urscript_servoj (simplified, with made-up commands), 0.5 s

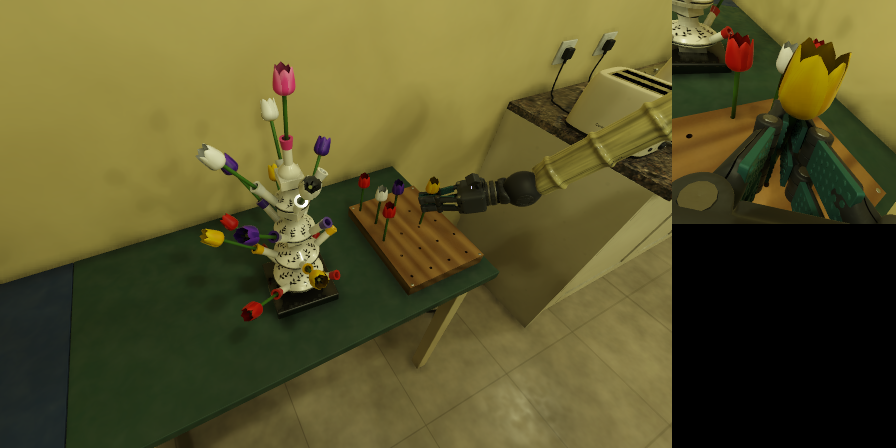R joints 112 48 19 99 92 -31 6, 826 -323 106, 69 60 -40, 66 -75 1, 5. Torso joints 732. Base. Camera 438 276 706, 55 -41 -72, -58 -82 3
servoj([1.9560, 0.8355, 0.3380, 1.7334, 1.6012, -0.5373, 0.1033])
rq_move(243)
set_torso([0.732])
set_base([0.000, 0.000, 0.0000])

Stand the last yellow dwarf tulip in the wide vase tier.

servoj([1.9959, 0.8590, 0.3945, 1.8394, 1.5540, -0.6470, 0.3002])
rq_move(255)
set_base([0.000, 0.000, -0.0002])
